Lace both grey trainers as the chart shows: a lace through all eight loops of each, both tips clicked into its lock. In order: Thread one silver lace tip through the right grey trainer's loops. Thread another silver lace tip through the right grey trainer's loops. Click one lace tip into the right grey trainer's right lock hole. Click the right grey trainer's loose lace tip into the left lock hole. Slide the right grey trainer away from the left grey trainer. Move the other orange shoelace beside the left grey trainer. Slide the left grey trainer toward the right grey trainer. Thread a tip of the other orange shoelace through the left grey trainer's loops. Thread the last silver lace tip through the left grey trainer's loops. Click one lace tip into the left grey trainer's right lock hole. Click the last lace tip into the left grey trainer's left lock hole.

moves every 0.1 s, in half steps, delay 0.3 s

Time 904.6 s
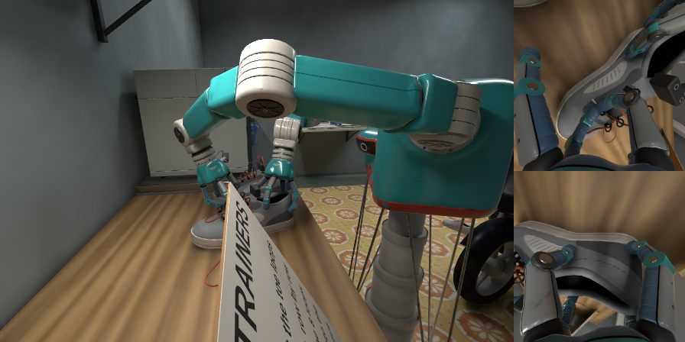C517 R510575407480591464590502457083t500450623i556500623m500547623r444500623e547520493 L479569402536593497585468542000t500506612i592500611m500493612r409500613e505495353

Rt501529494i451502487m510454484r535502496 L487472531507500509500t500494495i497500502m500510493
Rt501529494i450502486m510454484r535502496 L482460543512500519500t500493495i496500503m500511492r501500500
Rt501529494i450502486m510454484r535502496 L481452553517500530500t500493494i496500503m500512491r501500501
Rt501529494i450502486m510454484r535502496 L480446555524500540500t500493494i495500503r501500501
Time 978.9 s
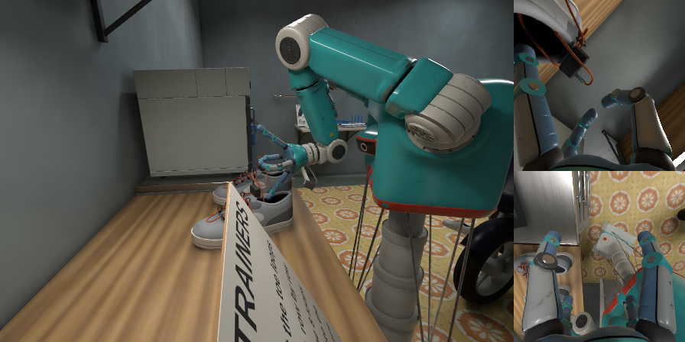C517 R557522496500600498578499438126t500427623i573500623m500573623r427500623e590486559 L502543406406511468532500405013t500513611i596500609m500487611r403500608e528471405

hold
L496484499505494498500e513476494
L492468497513484494500e523452483
L488454498526466488500e512440449
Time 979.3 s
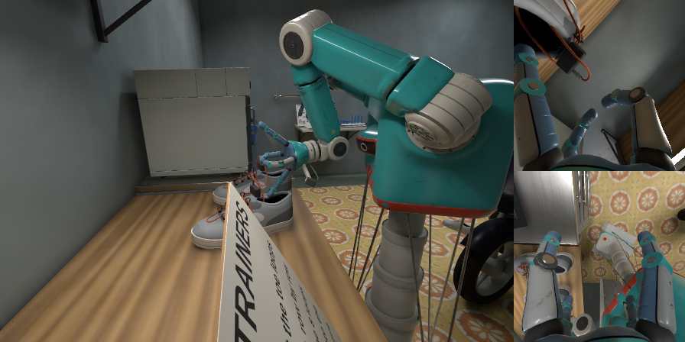C517 R557521496500600498578499438126t500427623i573500623m500573623r427500623e590485559 L502542406406511468532500405013t500513611i596500609m500487611r403500608e529470406

L484450496537448479500e492446421
L481460495548434473500
L479472494556426469500
L479482494556422467500
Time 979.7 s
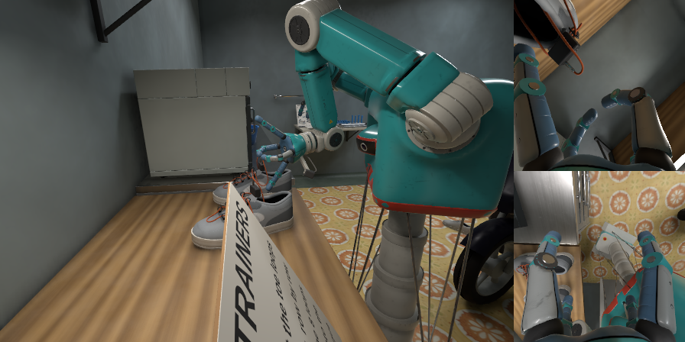C517 R557521496500600498578499438126t500427623i573500623m500573623r427500623e590486559 L501537406411518458544507410013t500513611i596500609m500487611r403500608e532462401

L479484493556422467500
L481486489558422470500
L482486485557420472500t500501500m500499500e474516418
L491492478555420482500e484512414
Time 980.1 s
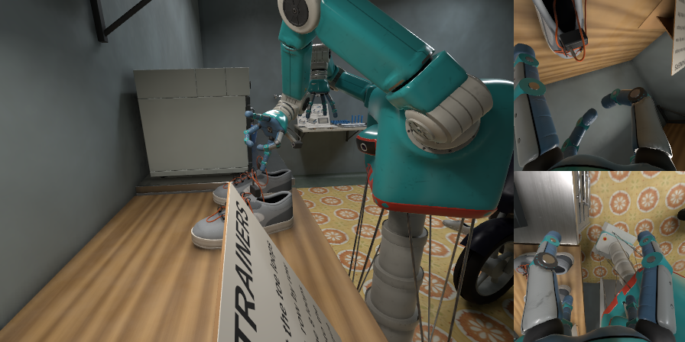C517 R557521496500600498578499438126t500427623i573500623m500573623r427500623e590486559 L497532404450557435585520452013t500513611i596500609m500487611r403500608e526457382

L503500467553418496500t500501500e496506399
R503496499 L520508452547412511500m500499500e514498378
L531514437542406524500e537492362
L540518431536402530500e553494360
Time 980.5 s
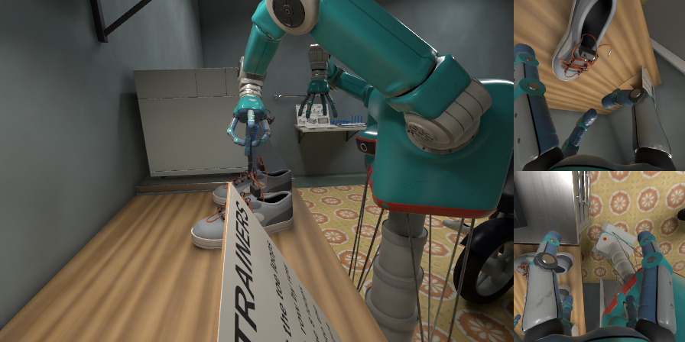C517 R557522496500600498578499438126t500427623i573500623m500573623r427500623e590486559 L495530401503590456597507522015t500514611i596500609m500486611r403500608e520461358

L542520430532398529500e560510364
L542522432520394522500e554528379
L542524430510392512500e546546396
L542526432504392506500e540550412
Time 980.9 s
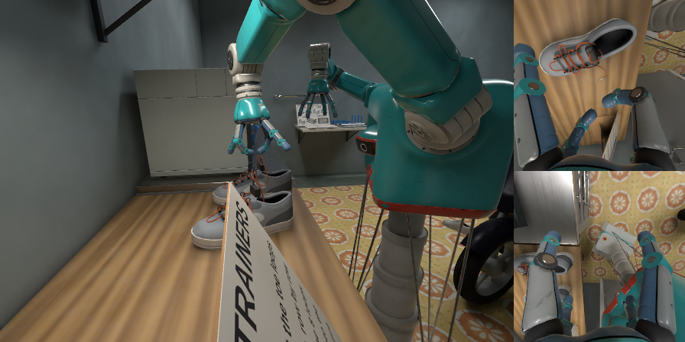C517 R557521496500600498578499438126t500427623i573500623m500573623r427500623e590486559 L500534391507599487565505576016t500514611i596500609m500485611r403500608e527460336

L538530435501398503500e537550428
L530548451499420502500e521542452
L520566469498450499500e503536475
L510588484498476499500e481532495
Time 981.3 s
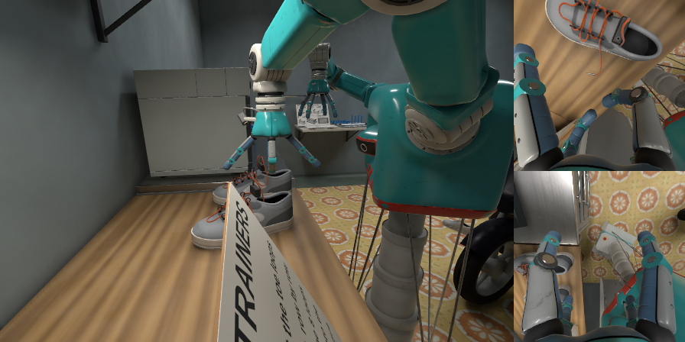C517 R557521496500600498578499438126t500427623i573500623m500573623r427500623e590486559 L510540375500600500482500598016t500514611i596500609m500485611r403500608e539471309

L502600494500492500500e466526511
L503604499e457528519
L503598499e457536519
L503572499
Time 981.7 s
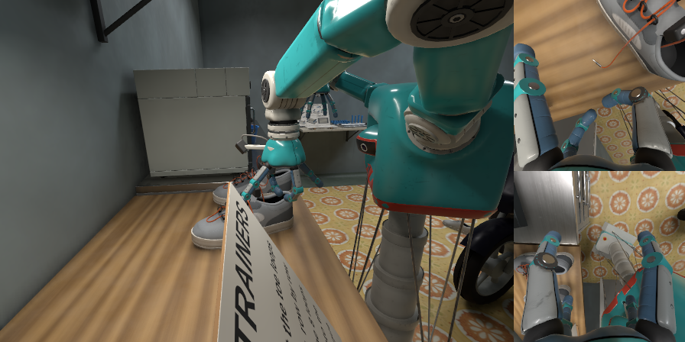C517 R557521496500600498578499438126t500427623i573500623m500573623r427500623e590485559 L513557369500600500451500587016t500514611i596500609m500485611r403500608e536478307

L501544498
L502518501
L502504501
hold
